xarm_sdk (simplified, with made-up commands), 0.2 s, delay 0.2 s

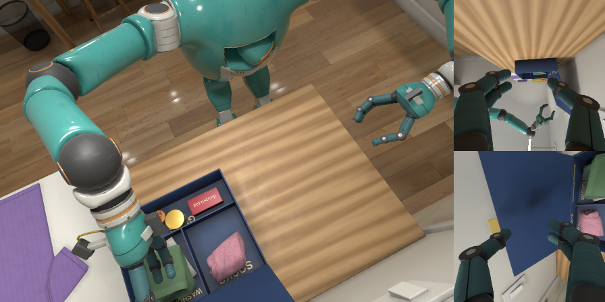R 703 -369 377, 72 -1 -69, -69 2 -72, 60, tips 0 -39 145, 12 38 147, -12 38 147. L 521 174 194, 6 -82 -57, 100 1 9, 59, tips 0 39 145, 12 -38 147, -12 -37 147. Base. Camera 719 -216 852, -39 5 -92, 34 94 -9
right.set_servo_cartesian([703.3, -368.7, 376.9, -133.8, 0.2, -91.3])
right.set_gripper_position(403)
right.move_thumb(0.0, -38.9, 145.5)
right.move_index(11.5, 37.8, 146.9)
right.move_middle(-11.5, 38.0, 146.9)
left.set_servo_cartesian([520.6, 174.3, 193.8, 170.7, 54.8, 82.9])
left.set_gripper_position(398)
left.move_thumb(0.0, 38.8, 145.5)
left.move_index(11.5, -37.5, 146.6)
left.move_middle(-11.5, -37.4, 146.8)
base.move(0.0, 0.0, 0.0)

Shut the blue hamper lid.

right.set_servo_cartesian([758.0, -354.9, 398.5, -132.1, -0.2, -94.0])
right.set_gripper_position(405)
right.move_thumb(0.0, -39.2, 145.5)
right.move_index(11.5, 38.2, 147.0)
right.move_middle(-11.5, 38.4, 146.9)
left.set_servo_cartesian([520.6, 174.4, 193.8, 170.6, 54.9, 82.7])
left.set_gripper_position(402)
left.move_thumb(0.0, 39.0, 145.5)
left.move_index(11.5, -37.7, 146.6)
left.move_middle(-11.5, -37.7, 146.8)
